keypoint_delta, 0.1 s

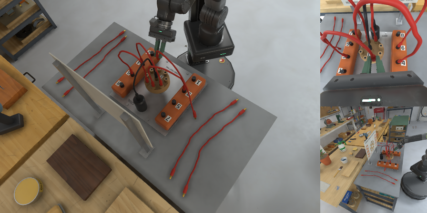R -84 787 630, -26 77 -58, -88 6 47, 13. Base. Camera 981, -9 90 42, 100 10 0

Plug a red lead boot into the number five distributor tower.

R460520479480487494501484481 B500500500
